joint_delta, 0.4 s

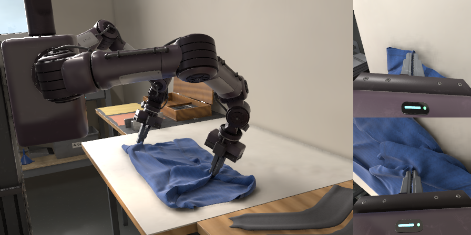R joints 96 24 -119 78 -55 34 -69, 503 -70 852, -25 35 -90, 55 -71 -43, 2. L joints -66 139 20 82 -64 41 28, 397 426 843, -46 -2 -89, 89 3 -46, 3. Torso joints 711. Base. Camera 9 -1168 1307, 32 92 -22, 94 -34 -8

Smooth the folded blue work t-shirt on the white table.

R501500500501499500501525 L502500499501498501499528 B500500500
